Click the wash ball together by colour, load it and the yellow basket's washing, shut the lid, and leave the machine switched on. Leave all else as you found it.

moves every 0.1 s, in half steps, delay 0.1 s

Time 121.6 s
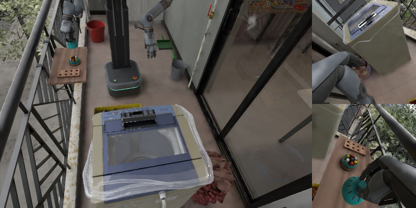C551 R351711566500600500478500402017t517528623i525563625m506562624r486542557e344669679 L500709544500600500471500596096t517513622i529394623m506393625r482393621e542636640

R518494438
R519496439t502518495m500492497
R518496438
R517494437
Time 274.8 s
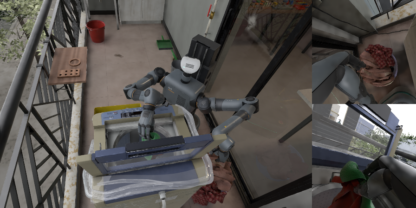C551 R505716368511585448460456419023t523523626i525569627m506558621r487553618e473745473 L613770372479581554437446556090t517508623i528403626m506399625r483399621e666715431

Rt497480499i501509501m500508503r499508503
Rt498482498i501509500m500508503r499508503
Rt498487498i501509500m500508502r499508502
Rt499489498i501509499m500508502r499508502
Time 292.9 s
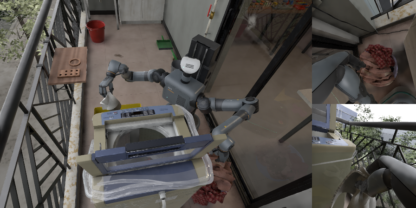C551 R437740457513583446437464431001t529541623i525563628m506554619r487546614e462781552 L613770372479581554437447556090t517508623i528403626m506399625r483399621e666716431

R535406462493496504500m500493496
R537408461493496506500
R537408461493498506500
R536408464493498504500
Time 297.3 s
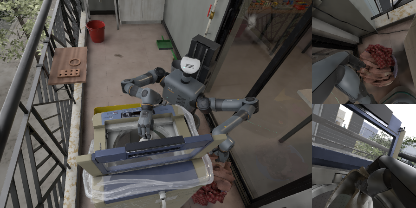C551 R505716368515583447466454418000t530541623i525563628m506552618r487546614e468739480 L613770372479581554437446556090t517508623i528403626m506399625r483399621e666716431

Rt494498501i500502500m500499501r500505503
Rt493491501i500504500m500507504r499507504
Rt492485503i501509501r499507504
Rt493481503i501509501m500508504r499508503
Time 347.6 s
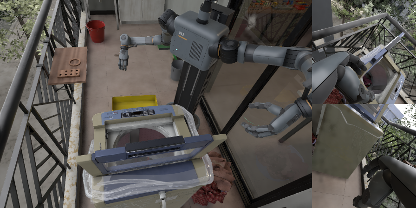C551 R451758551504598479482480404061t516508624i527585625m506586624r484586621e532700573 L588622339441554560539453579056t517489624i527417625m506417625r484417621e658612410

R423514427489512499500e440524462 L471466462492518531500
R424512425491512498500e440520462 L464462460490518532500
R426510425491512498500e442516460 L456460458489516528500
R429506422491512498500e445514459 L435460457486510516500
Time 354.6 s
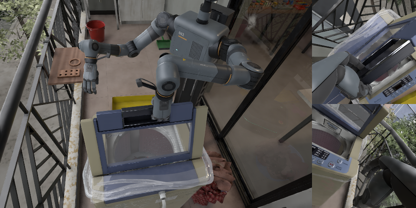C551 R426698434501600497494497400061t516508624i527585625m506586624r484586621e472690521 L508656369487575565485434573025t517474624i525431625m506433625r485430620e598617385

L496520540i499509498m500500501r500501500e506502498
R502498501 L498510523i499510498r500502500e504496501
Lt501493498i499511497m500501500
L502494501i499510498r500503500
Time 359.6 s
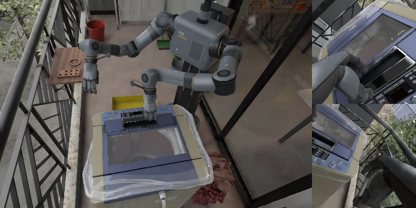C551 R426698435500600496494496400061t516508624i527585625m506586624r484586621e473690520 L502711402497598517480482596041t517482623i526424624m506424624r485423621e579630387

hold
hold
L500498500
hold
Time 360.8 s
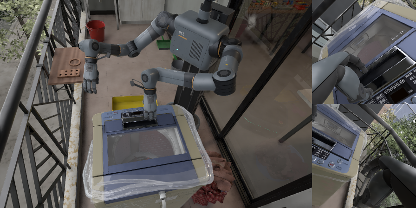C551 R426697435500600496494496400062t516508624i527586625m506586624r484586621e473690520 L502711402497598517480482596042t517482623i526424624m506424624r485423621e579630387

Rt500483499i501514500m500461462r503457466
Rt501484498i502514498m500470458r502462451
Rr501481458
Rr500496477
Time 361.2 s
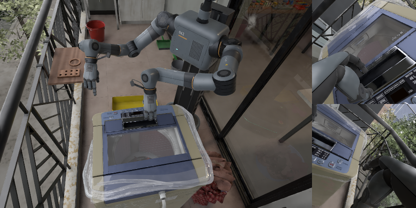C551 R426697435500600496494496400067t517490623i529603625m506545585r487541581e473690520 L502711402497598518480482596042t517482623i526424624m506424624r485423621e579630387

Rm500499494r500500492
Rm500500496
hold
hold
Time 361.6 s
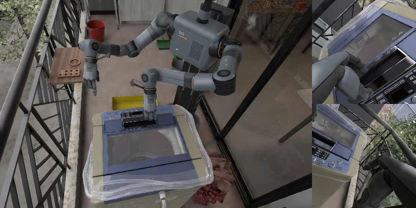C551 R426697435500600496494496400069t517487622i529602625m506544576r487540567e473690520 L502711402497598518480482596042t517482623i526424624m506424624r485423621e579630387

hold
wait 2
R518504489 L518486497t500506500i501494500m500494500r500495500
R537510476 L537474492t500511500i501489500m500489500r499489500
R549514468 L547468490t500516500i501484500m500484500r499485500
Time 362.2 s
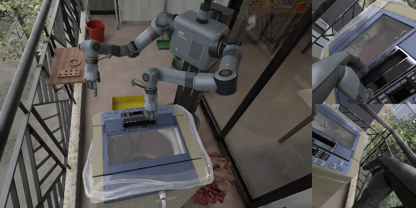C551 R430699432501600496494496400069t517487622i529602625m506544575r487540567e474691520 L506708401497598517480482596051t517487623i527419624m506419624r484419621e583628386

R555516465 L547466490t500517500i501485501m500484500r499484500
R553516465 L547464490i501489500
R549518466 L545466490
R548524469500498500500e521520486 L545468490i500498500e549472497
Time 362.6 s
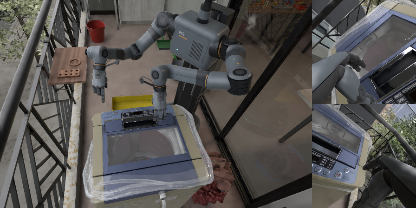C551 R440702425500600497494497400069t517487622i529602625m506544575r487540567e477693518 L515701399496598517480482596082t517503623i528404625m506404624r483404621e592625384

R544530472 L545468490
R530540480 L543468491
R514548490 L537472492
R505550497 L522484496
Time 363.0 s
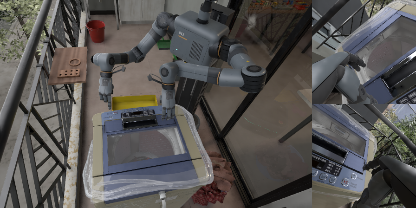C551 R448711420500600497494497400069t517487622i529602625m506544575r487540567e482698517 L525694397496598517480482596084t517504623i528403625m506403624r483403621e605619384

R500542500
R498526501
hold
hold
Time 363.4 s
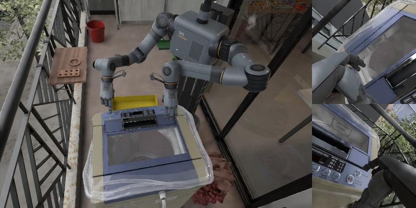C551 R448717420500600497494497400069t517487622i529602625m506544575r487540567e484700518 L526693397497598517480482596084t517504623i528403625m506403624r483403621e606619384

hold
hold
hold
hold
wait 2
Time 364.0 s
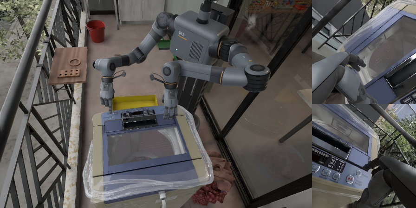C551 R448717420500600497494497400069t517487622i529603625m506544575r487540567e484700518 L526693397497598517480482596084t517504623i528403625m506403624r483403621e606619384

hold
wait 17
R501518502
R499534504
R499534504
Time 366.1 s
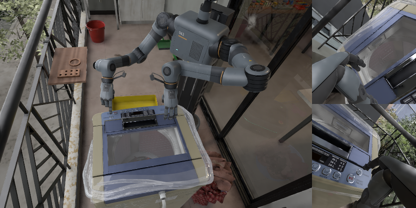C551 R448721420500600497494497400069t517487622i529603624m506544575r487540567e485700519 L526693397497598517480482596084t517504623i528403625m506403624r483403621e606619384

R500524500 L500500500
R501518498
R501518498
R501518498
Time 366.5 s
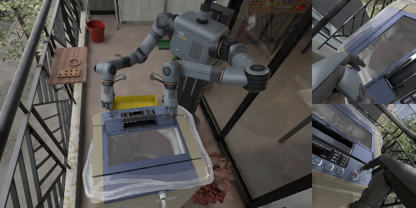C551 R448725420500600497495497400069t517487622i529603624m506544575r487540567e487701519 L526693397497598517480482596084t517504623i528403625m506403624r483403621e606619384

R499516498
R499512498
hold
R500508500i500503499
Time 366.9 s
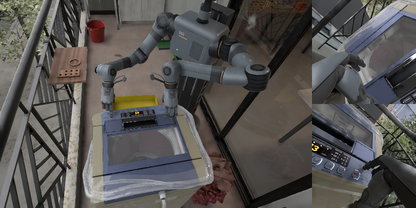C551 R448727420500600496494496400069t517487622i529603624m506544575r487540567e487702519 L526693397496598517480482596084t517504623i528403625m506403624r483403621e606619384

hold
Ri500503499
Ri500503499
hold
hold
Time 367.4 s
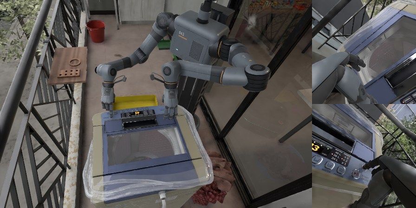C551 R448727420500600495494495400070t517487622i529605624m506544575r487540567e487702520 L526693397497598517480482596084t517504623i528403625m506403624r483403621e606619384

hold
R499480502
R498450509
R503422518i500501500
R508406531i500499500
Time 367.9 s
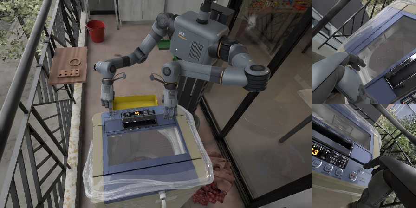C551 R448717422500600496494496400071t517487622i529607623m506544575r487540567e484700520 L526693397497598518480482596084t517504623i528403625m506403624r483403621e606619384

R515402540i500498501e484490508
R516410545500502500500 L501500502
R516428537
R514448527
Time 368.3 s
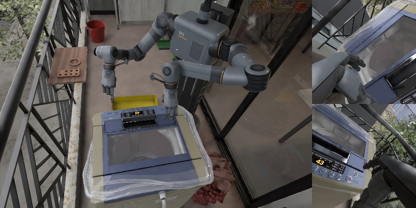C551 R451698430500600496493496400070t517487622i529605624m506544575r487540567e481698523 L526693397497598517480482596084t517504623i528403625m506403624r483403621e606619384

R506472515
hold
R502500499
R501500498
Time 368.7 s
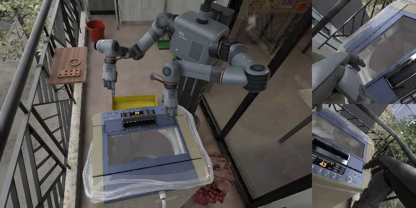C551 R452695432500600496493496400070t517487622i529605624m506544575r487540567e480697523 L526693397497598517480482596084t517504623i528403625m506403624r483403621e606619384

hold
hold
hold
hold
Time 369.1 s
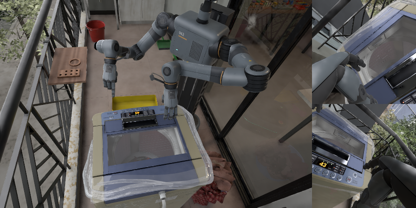C551 R452695432500600496493496400070t517487622i529605624m506544575r487540567e480697523 L526693397497598517480482596084t517504623i528403625m506403624r483403621e606619384

hold
hold
hold
hold
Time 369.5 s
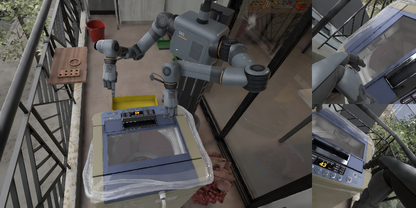C551 R452695432500600496493496400070t517487622i529605624m506544575r487540567e480697523 L526693397497598517480482596084t517504623i528403625m506403624r483403621e606619384

hold
hold
hold
hold
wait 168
done
